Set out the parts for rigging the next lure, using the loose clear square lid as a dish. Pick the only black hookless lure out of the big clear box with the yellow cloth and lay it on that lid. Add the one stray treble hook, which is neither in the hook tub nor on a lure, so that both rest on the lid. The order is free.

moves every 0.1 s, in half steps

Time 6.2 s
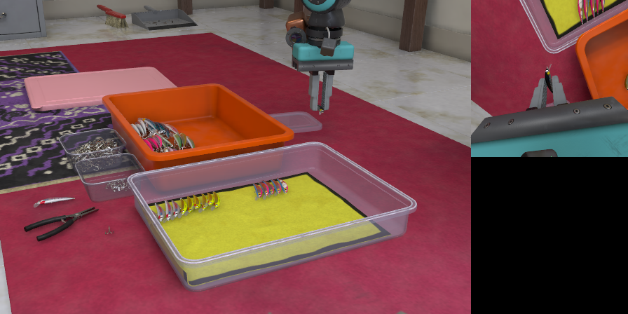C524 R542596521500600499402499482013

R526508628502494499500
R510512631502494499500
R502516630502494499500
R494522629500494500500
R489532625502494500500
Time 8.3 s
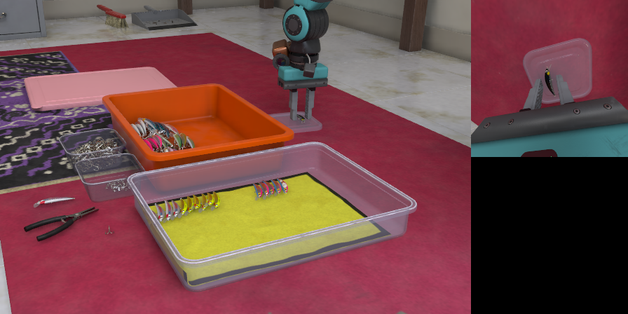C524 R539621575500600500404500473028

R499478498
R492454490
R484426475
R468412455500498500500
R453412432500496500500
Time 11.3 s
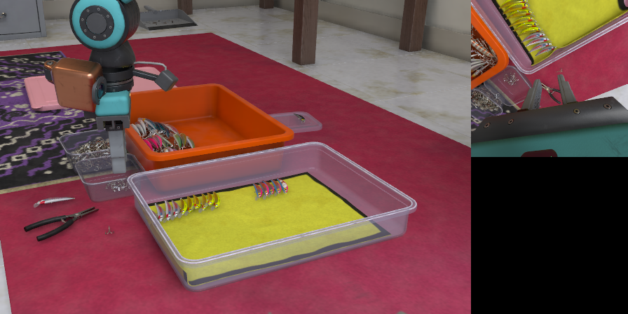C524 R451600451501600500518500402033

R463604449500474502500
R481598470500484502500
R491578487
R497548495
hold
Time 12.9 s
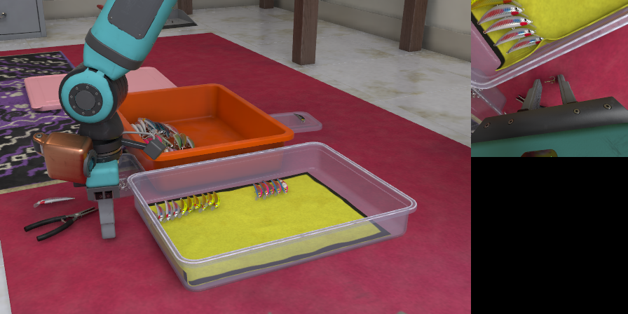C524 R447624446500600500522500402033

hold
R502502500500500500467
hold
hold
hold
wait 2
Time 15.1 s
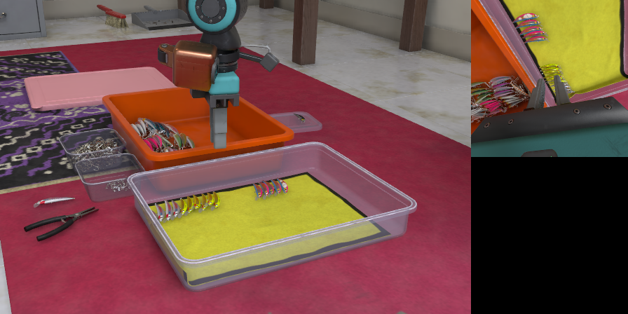C524 R491596470499600500522500402019

R598502585
R593502589
R587500596
R579500602
R572500609
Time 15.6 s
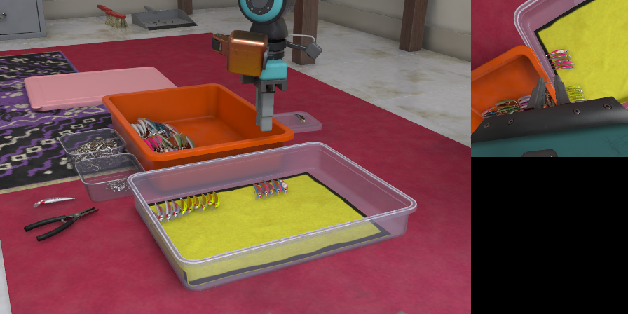C524 R513596493500600499522500402019

R562502615
R555502619
R546502621
R539500623
R530500625
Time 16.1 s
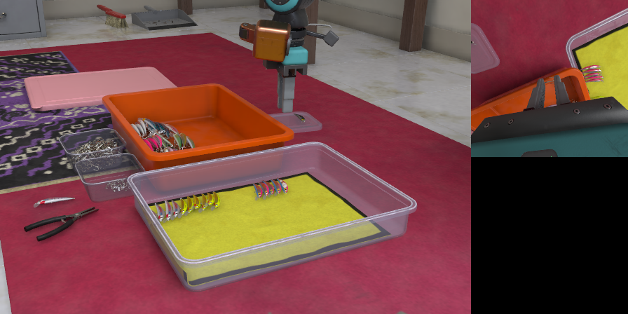C524 R524596520500600499522499402019

R526502628
R519506629
R515512628
R511520627
R508530626
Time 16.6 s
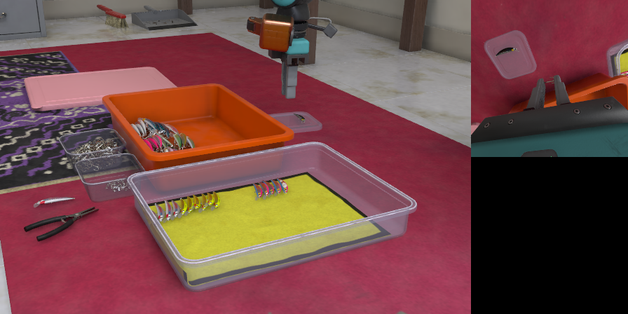C524 R528599549500600499522499402019

R505544621
R503558612
R504578592
R501590568
R500582541
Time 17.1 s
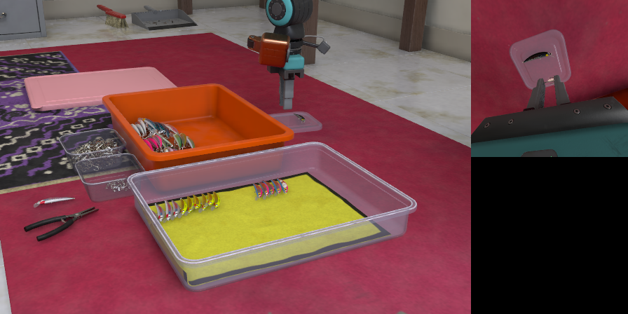C524 R529614570500600499522499402019

R499564520
R498540508
R500524502
hold
hold
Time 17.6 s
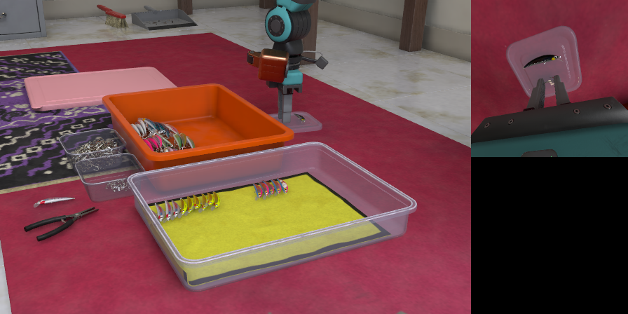C524 R529621572500600500522500402019

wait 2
R500500498500500500510
R500500498500500500509
hold
R500500500
R500498500
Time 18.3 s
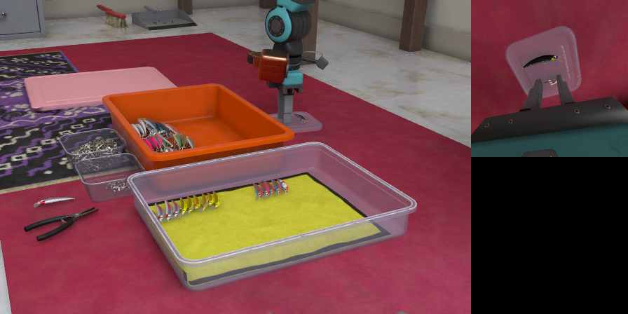C524 R529622572500600500522500402028

R500488500
R500474500
R502448499
R505424497500500500540
R510402492500500500540
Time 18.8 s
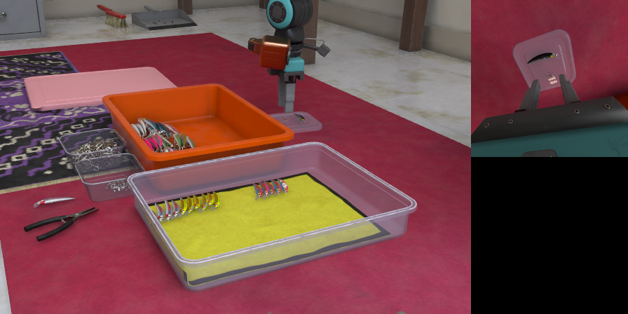C524 R529612572500600500522500402049

R516392485500500500540
R522396479500500500540
R527410476500500498531
R525436475
R521460481
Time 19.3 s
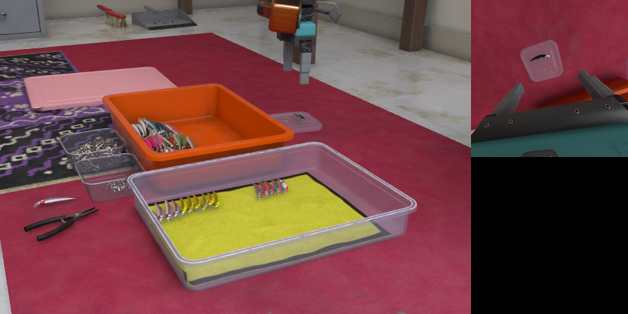C524 R534592567500600500522500402110

R511480488
hold
hold
hold
hold
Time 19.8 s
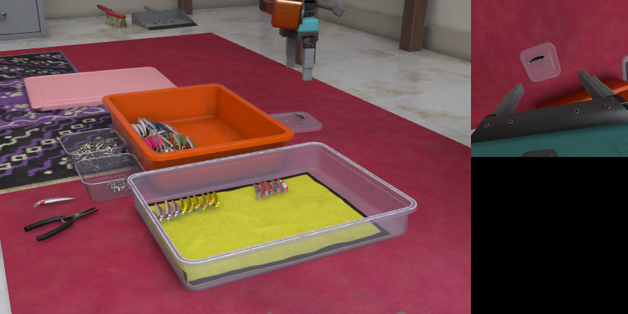C524 R535590566500600500522500402110

hold
hold
hold
hold
hold
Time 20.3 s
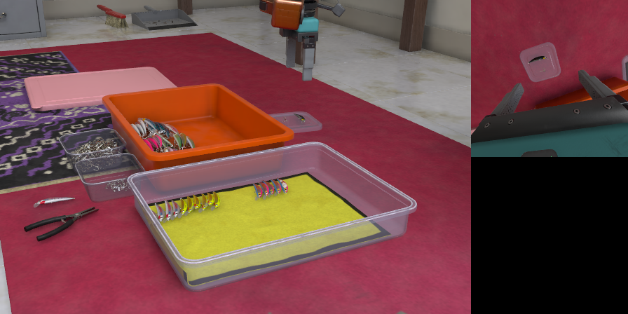C524 R535590566500600500522500402110

done
